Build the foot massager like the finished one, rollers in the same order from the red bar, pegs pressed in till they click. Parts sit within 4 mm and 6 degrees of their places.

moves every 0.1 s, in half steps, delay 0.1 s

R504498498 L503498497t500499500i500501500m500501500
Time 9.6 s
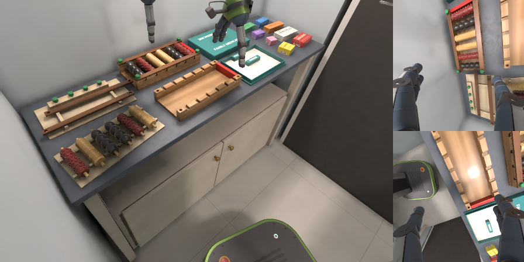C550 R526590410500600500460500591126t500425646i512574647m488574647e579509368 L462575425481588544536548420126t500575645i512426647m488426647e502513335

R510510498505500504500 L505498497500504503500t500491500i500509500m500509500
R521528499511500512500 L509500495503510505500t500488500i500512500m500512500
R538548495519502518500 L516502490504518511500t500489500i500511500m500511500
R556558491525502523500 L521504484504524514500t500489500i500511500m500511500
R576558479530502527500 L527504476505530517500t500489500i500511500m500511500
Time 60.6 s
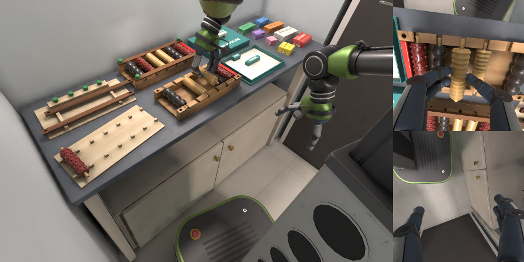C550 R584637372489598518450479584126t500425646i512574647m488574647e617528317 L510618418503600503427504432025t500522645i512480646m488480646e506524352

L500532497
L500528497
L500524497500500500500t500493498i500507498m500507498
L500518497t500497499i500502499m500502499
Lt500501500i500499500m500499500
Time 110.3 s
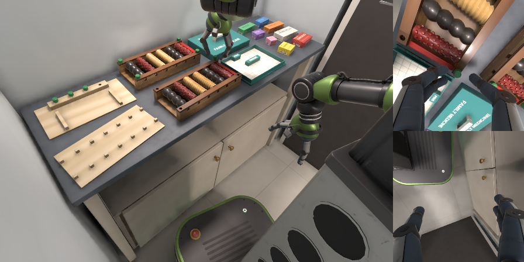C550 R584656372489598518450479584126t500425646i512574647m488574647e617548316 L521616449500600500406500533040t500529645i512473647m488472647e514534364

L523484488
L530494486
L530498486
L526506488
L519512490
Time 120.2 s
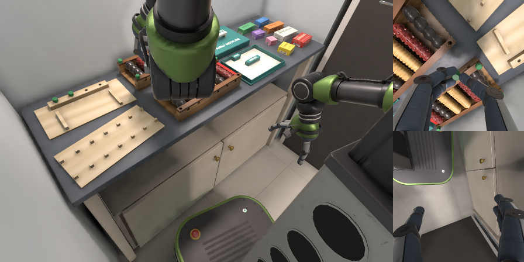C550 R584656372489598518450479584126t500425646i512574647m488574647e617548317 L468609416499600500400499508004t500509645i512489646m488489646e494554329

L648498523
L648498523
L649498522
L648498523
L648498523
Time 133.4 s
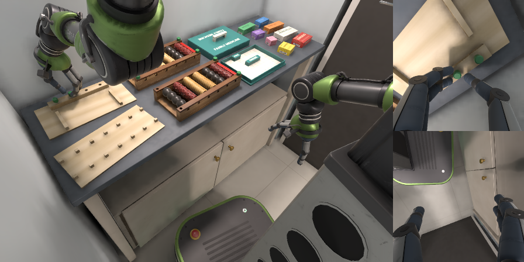C550 R584656372489598518450479584126t500425646i512574647m488574647e617548316 L397627398501600500400501507019t500519646i512483646m488483646e470549334

hold
Lt500495500i500504500m500504500
hold
Lt500494500i500505500m500505500
Lt500494500i500505500m500505500
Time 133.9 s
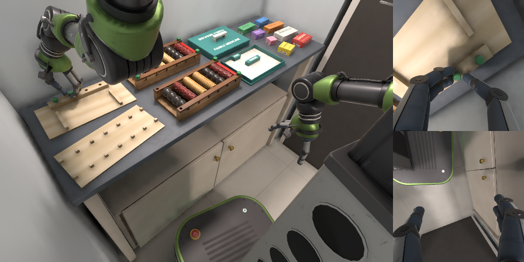C550 R584656372489598518450479584126t500425646i512574647m488574647e617548316 L397628398501600500400501508014t500516646i512485646m488485647e470548334

Lt500495500i500505500m500505500
Lt500499500i500501500m500501500
Lt500495497i500503498m500504498
Lt500490495i500507497m500507497
Lt500487494i500509496m500510496
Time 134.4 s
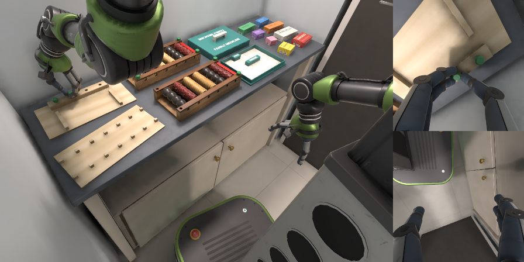C550 R584656372489598518450479584126t500425646i512574647m488574647e617548316 L397627398500600500400500507007t500512646i512488647m488488647e470548334

hold
Li500509496
Lt500489495
hold
hold
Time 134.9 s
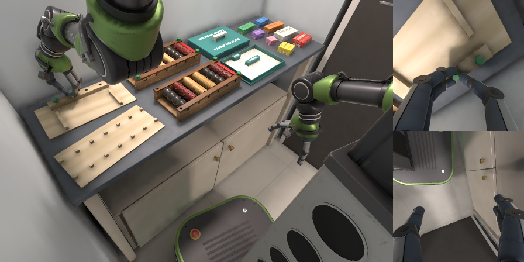C550 R584656372489598518450479584126t500425646i512574647m488574647e617548316 L397628398501600500400501507004t500510645i512489646m488489646e470548334

L501482498
L501464498
L501442498
L506426500
L528416500
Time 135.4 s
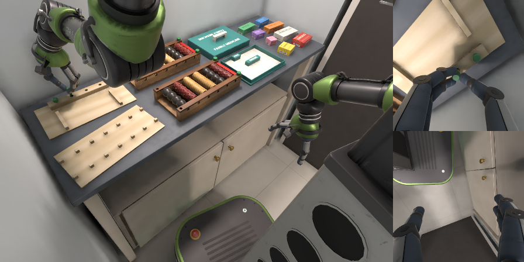C550 R584656372489598518450479584126t500425646i512574647m488574647e617548316 L397622398500600500400500507004t500510645i512489646m488489646e471549333

L558414502
L594436506
L624464508
L641486510
L647496509
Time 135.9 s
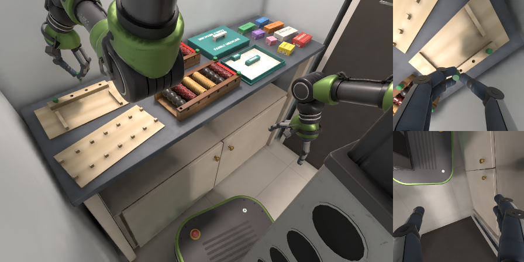C550 R584656372489598518450479584126t500425646i512574647m488574647e617548317 L413609399500600500400500508004t500510645i512489646m488489646e479552328

L647498509
L647500509
L647500509
L647500509
L645500508
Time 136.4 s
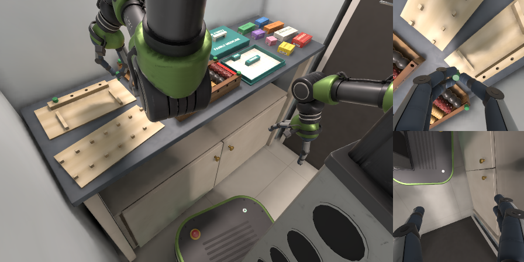C550 R584656372489598518450479584126t500425646i512574647m488574647e617548317 L442609401500600500400500508004t500510645i512489646m488489646e490556320

L640500508
L620502507
L593508505
L560518504
L533524502
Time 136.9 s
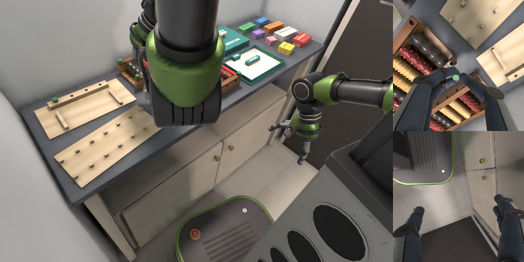C550 R584656372489598518450479584126t500425646i512574647m488574647e617548317 L467610403500600500400500507004t500510645i512489646m488489646e495556316

L514520499
hold
hold
L501500498
hold
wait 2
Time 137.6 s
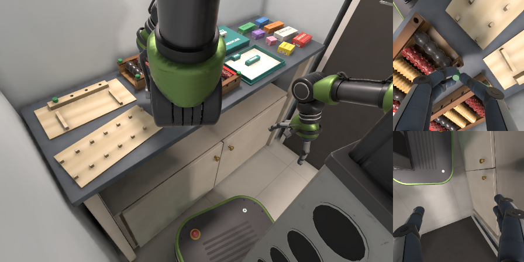C550 R584656372489598518450479584126t500425646i512574647m488574647e617548317 L470613403500600500400500507004t500510645i512489646m488489646e496557316

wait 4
L500504494
L499510492
L499514489502500501500
L499514489
L501514490
L501514493
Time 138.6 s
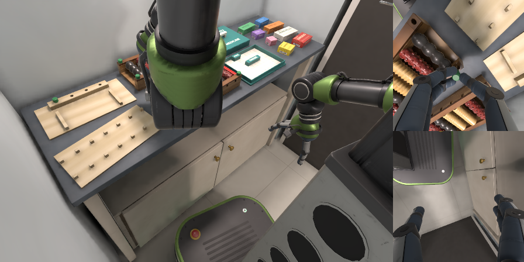C550 R584656372489598518450479584126t500425646i512574647m488574647e617548317 L470614402500600500400500507004t500510645i512489646m488489646e496557315

L501514496
L500512497
L501508498
hold
hold
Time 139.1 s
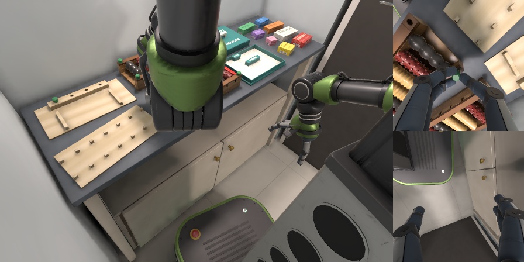C550 R584656372489598518450479584126t500425646i512574647m488574647e617548317 L470617402500600500400500508004t500510645i512489646m488489646e496557314

hold
L500504497
L498508499
L500514497
L501514498
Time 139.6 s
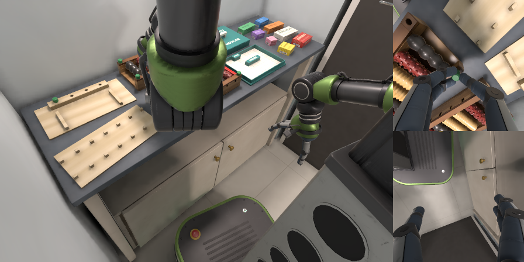C550 R584656372489598518450479584126t500425646i512574647m488574647e617548317 L470618401500600501400500508003t500509644i512489646m488489646e496557314

L501512498
hold
hold
hold
L501506498
L501508498
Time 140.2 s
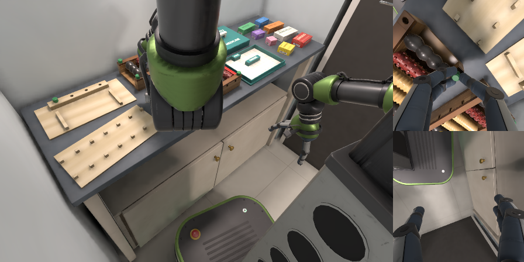C550 R584656372489598518450479584126t500425646i512574647m488574647e617548317 L470620401500600501400500507003t500509644i512489646m488489646e496557314

Lt500494497i500506498m500506497
Lt500501500i500501500m500500499
Lt500506501i500496501m500497500
Lt500506501m500496501
Lt500505501i500496501m500496501
L498498499t500506501i500494501m500494501
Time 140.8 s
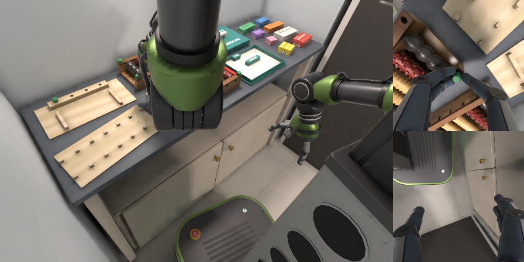C550 R584656372489598518450479584126t500425646i512574647m488574647e617548317 L470621401500600500400500508012t500515645i512486646m488487646e496557314

L498486499t500512500i500487500m500484500
L501472498t500513500i500487500m500479500
L504462498m500487500
L510462498m500496500
L518474497m500502500
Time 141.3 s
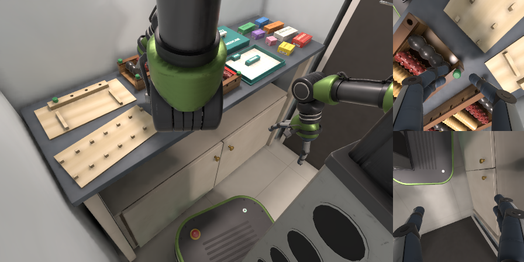C550 R584656372489598518450479584126t500425646i512574647m488574647e617548317 L470616401500600501400500508042t500529646i512472647m488468646e496557314

L527486496
L532494496
L535498496
L529504496
L521512497
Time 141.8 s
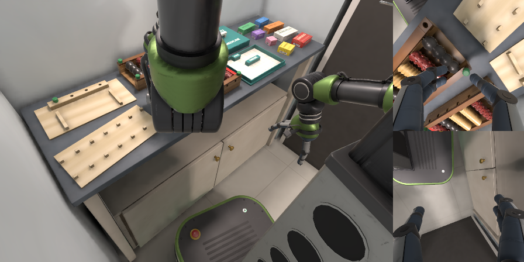C550 R584656372489598518450479584126t500425646i512574647m488574647e617548317 L476614401500600501400500507042t500530645i512471647m488471646e496557313

L513520498
L507524498
L503526497
L501528496
L503526497
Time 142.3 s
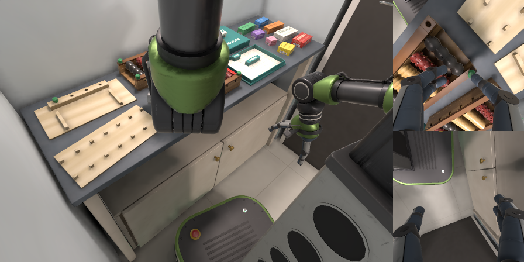C550 R584656372489598518450479584126t500425646i512574647m488574647e617548317 L478617401499600501400499507045t500533645i512471647m488471646e497557313

Lt500496500
Lt500495500
L504514498498500496500
Lt500494500
hold
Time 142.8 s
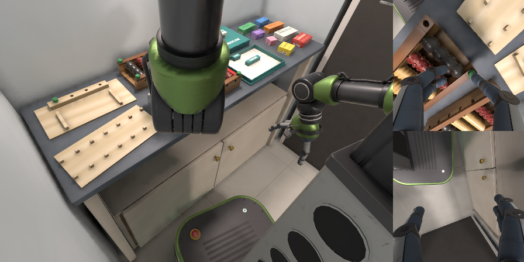C550 R584656372489598518450479584126t500425646i512574647m488574647e617548317 L477618401498600501400498507045t500533645i512471647m488471646e497557313

L500504497t500499500i500509500m500508500
L493486496t500500501i500511500m500512500
L467476493t500498500i500500499m500499500
L428470489t500491499i500502499m500502499
L392476485t500489498i500503499m500502499
L368486483t500498500i500503500m500503500
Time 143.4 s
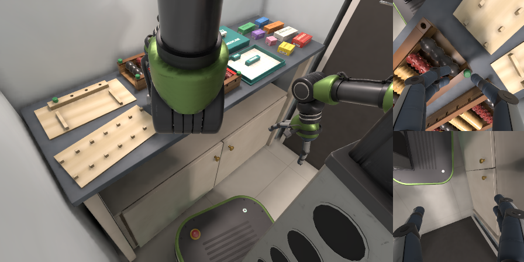C550 R584656372489598518450479584126t500425646i512574647m488574647e617548316 L473616400500600500400500507037t500530645i512477646m488476646e496557313

L359492480t500497501i500504501m500504501
L354496481t500498501m500503501
L354498481t500496500i500502500m500503500
L354498481t500495500m500502500
L355498479t500499499i500502499m500502499
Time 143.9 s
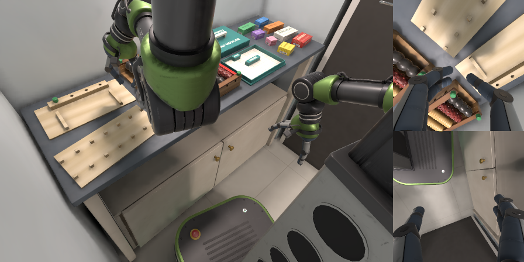C550 R584656372489598518450479584126t500425646i512574647m488574647e617548316 L445614397501600500400501507024t500523645i512482647m488481647e493557315

L355498479t500494498i500505498m500506498
L355498479t500499500i500501500m500501500
L355498479t500495499i500503499m500504499
L354498481t500491497i500506498m500506498
L357498481t500501501i500499501m500499501
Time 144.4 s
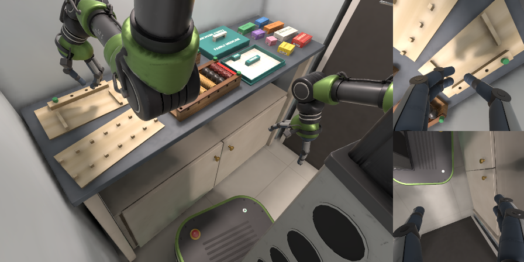C550 R584656372489598518450479584126t500425646i512574647m488574647e617548317 L416614393501600500400501507016t500518644i512485646m488485646e484555322

L368504483i500496502m500496502
L389514485m500495502
L421524488t500502501
L455534491
R501500498 L481534494i500499500
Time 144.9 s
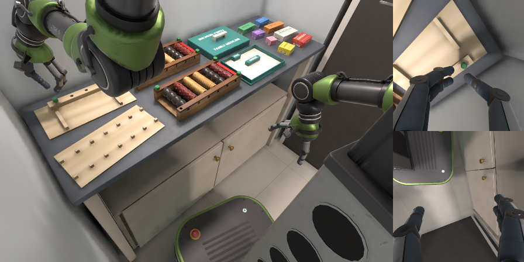C550 R584656372489598518450479584126t500425646i512574647m488574647e617548317 L390616390501600500400501507018t500519645i512483647m488483647e470550330

hold
hold
hold
hold
hold
hold
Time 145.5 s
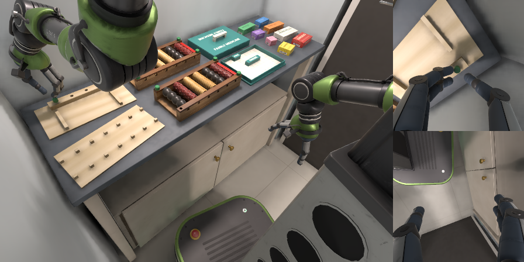C550 R584656372489598518450479584126t500425646i512574647m488574647e617548317 L388620390500600500400500507019t500519645i512483647m488483647e468549331

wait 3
L501512498
L501524496
L501530496
L501528496
L501524498
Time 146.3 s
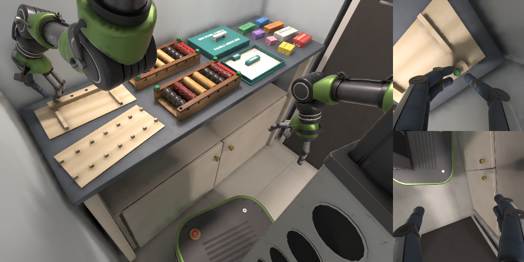C550 R584656372489598518450479584126t500425646i512574647m488574647e617548317 L388624389500600500400500507019t500519645i512483647m488483647e468549331

L501520498
L501514498
hold
hold
Lt500496500i500505500m500505500
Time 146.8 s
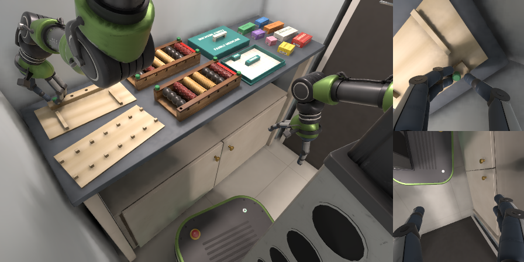C550 R584656372489598518450479584126t500425646i512574647m488574647e617548317 L388628389500600500400500507019t500519645i512483647m488483647e467548332

Lt500495500
L503498500t500495500i500506500m500506500
Lt500495500i500506500m500506500
Lt500495500i500506500m500506500
Lt500501500i500506500m500500499
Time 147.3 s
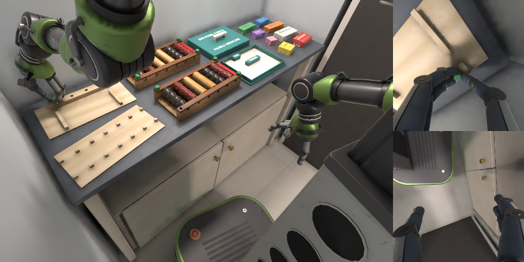C550 R584656372489598518450479584126t500425646i512574647m488574647e617548317 L388628389500600500400500507008t500514646i512489647m488488648e467548332

Lt500496498i500503498m500504498
Lt500491496i500505497m500508497
Lt500489496i500505497m500509497
hold
hold
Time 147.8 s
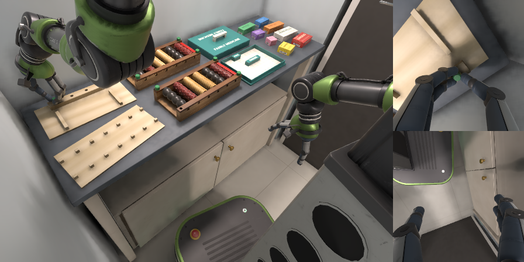C550 R584656372489598518450479584126t500425646i512574647m488574647e617548317 L388628389500600500400500507005t500512645i512491647m488490647e467548332

L501482498i500507497
L501466498t500492497
L501444498
L504430498
L524416497
